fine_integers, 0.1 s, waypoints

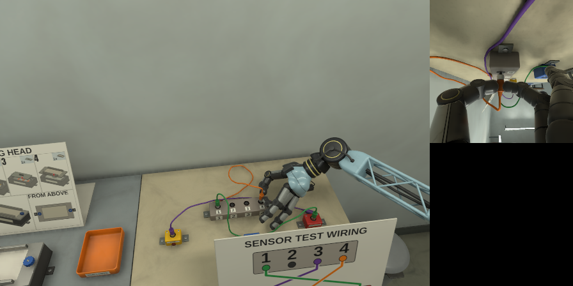R 728 36 911, -10 78 -62, -100 -9 4, 6, tips 0 -17 159, 30 95 177, 0 12 161, -30 94 176. Base. Camera 169 183 1719, 72 1 -69, -3 -100 -4
72826,3645,91076,-17605,16443,9013,634,0,-1730,15872,3034,9467,17652,0,1234,16115,-3034,9444,17630,0,0,0

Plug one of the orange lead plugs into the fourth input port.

72820,3642,90681,-17614,16462,9013,0,0,169,14569,3034,9393,17645,0,-1665,13916,-3034,9371,17623,87,0,3
